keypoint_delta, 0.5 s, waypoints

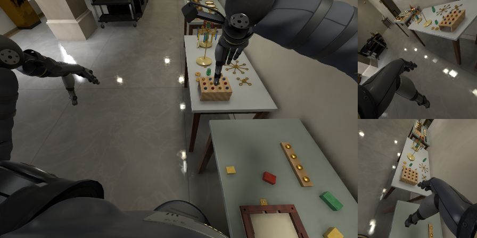R 127 259 390, 0 100 0, 28 0 96, 96, tips 15 -12 123, 21 106 124, 4 106 125, -13 107 122, -28 104 102. L -345 345 390, 0 100 0, -28 0 -96, 96, tips 15 12 123, 21 -106 124, 4 -106 125, -13 -107 122, -28 -104 102. Base. Camera 634, 0 80 60, 100 0 0

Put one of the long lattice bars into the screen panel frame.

R499499497500500500500499500 L499499497500500500500499500 B502500474
